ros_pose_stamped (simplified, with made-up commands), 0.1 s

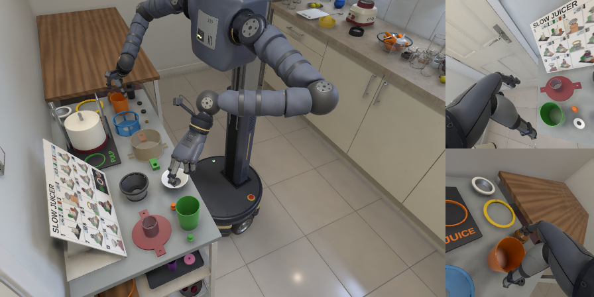R 381 -433 869, 0 0 -100, 31 -95 0, 96, tips 15 -12 123, 24 105 124, 6 106 125, -10 40 66, -22 39 60. L 472 372 1052, 0 0 -100, -95 -31 0, 96, tips 15 12 123, 24 -105 124, 6 -106 125, -10 -40 66, -21 -39 60. Base. Camera 767 894 1718, -47 -55 -69, -79 62 4
right_pose: {position: {x: 0.3806, y: -0.4329, z: 0.8686}, orientation: {x: -0.987, y: -0.158, z: -0.001, w: 0.000}}
right_gripper: {position: 0.0960}
right_thumb: {thumb_x: 0.0150, thumb_y: -0.0123, thumb_z: 0.1230}
right_index: {index_x: 0.0237, index_y: 0.1054, index_z: 0.1243}
right_middle: {middle_x: 0.0061, middle_y: 0.1063, middle_z: 0.1253}
right_ring: {ring_x: -0.0102, ring_y: 0.0404, ring_z: 0.0659}
right_little: {little_x: -0.0216, little_y: 0.0390, little_z: 0.0598}
left_pose: {position: {x: 0.4725, y: 0.3723, z: 1.0517}, orientation: {x: -0.809, y: 0.587, z: 0.000, w: 0.002}}
left_gripper: {position: 0.0960}
left_thumb: {thumb_x: 0.0151, thumb_y: 0.0123, thumb_z: 0.1230}
left_index: {index_x: 0.0239, index_y: -0.1054, index_z: 0.1243}
left_middle: {middle_x: 0.0059, middle_y: -0.1062, middle_z: 0.1253}
left_ring: {ring_x: -0.0101, ring_y: -0.0405, ring_z: 0.0661}
left_little: {little_x: -0.0213, little_y: -0.0394, little_z: 0.0601}
base: {forward: 0.0000, left: 0.0000, turn_left: 0.000}

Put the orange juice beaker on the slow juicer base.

right_pose: {position: {x: 0.3789, y: -0.4339, z: 0.8685}, orientation: {x: -0.988, y: -0.154, z: -0.001, w: 0.000}}
right_thumb: {thumb_x: 0.0149, thumb_y: -0.0120, thumb_z: 0.1231}
right_middle: {middle_x: 0.0054, middle_y: 0.1063, middle_z: 0.1253}
right_ring: {ring_x: -0.0102, ring_y: 0.0406, ring_z: 0.0658}
right_little: {little_x: -0.0211, little_y: 0.0388, little_z: 0.0597}
left_pose: {position: {x: 0.4735, y: 0.3706, z: 1.0516}, orientation: {x: -0.809, y: 0.587, z: 0.001, w: 0.002}}
left_thumb: {thumb_x: 0.0151, thumb_y: 0.0120, thumb_z: 0.1231}
left_index: {index_x: 0.0235, index_y: -0.1056, index_z: 0.1243}
left_middle: {middle_x: 0.0055, middle_y: -0.1062, middle_z: 0.1253}
left_ring: {ring_x: -0.0101, ring_y: -0.0406, ring_z: 0.0661}
left_little: {little_x: -0.0216, little_y: -0.0392, little_z: 0.0604}
base: {forward: 0.0000, left: 0.0000, turn_left: 0.011}
